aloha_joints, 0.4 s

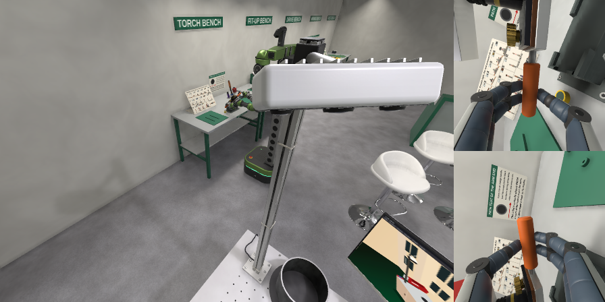R joints -24 -12 93 33 36 126, 586 -115 965, 95 -14 -29, -32 -27 -91, 17, tips 0 -19 144, 12 15 146, -12 15 146. L joints -7 -11 99 15 -51 4, 586 134 885, 96 -13 -23, -26 -27 -93, 17, tips 0 18 144, 12 -16 145, -12 -16 145. Torso joints 686. Base. Camera -918 1910 1866, 52 -62 -59, -76 -65 1
[-0.126, -0.185, 1.723, 0.261, -0.891, 0.066, 0.13, 0.000, 0.018, 0.144, 0.012, -0.016, 0.145, -0.012, -0.016, 0.145, -0.418, -0.202, 1.627, 0.583, 0.625, 2.192, 0.13, 0.000, -0.019, 0.144, 0.012, 0.015, 0.146, -0.012, 0.015, 0.146, 0.686, 0.000, 0.000, 0.000]

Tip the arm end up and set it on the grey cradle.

[-0.195, -0.159, 1.679, -0.005, -0.863, 0.181, 0.02, 0.000, -0.011, 0.130, 0.012, 0.006, 0.135, -0.012, 0.008, 0.134, -0.369, -0.126, 1.360, 0.469, 0.832, 2.545, 0.02, 0.000, 0.010, 0.129, 0.012, -0.008, 0.135, -0.012, -0.009, 0.134, 0.687, 0.000, 0.000, 0.000]
